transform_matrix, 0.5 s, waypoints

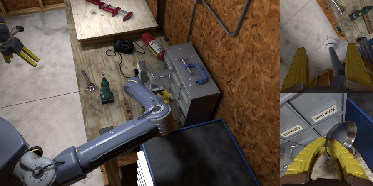R 732 -376 192, 52 -59 -62, -85 -37 -36, 2. L 402 260 438, 17 0 -98, 30 -95 5, 110. Camera -54 -659 1313, 53 31 -79, 51 -86 1
right matrix: 0.014 -0.854 0.521 0.732 -0.715 -0.373 -0.592 -0.376 0.699 -0.364 -0.616 0.192; gripper: 0.002
left matrix: 0.937 0.303 0.174 0.402 0.307 -0.952 0.003 0.260 0.167 0.051 -0.985 0.438; gripper: 0.110

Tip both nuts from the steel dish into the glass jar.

right matrix: -0.128 -0.836 0.534 0.730 -0.535 -0.396 -0.747 -0.385 0.835 -0.381 -0.396 0.190; gripper: 0.000
left matrix: 0.937 0.303 0.174 0.402 0.307 -0.952 0.002 0.260 0.167 0.051 -0.985 0.438
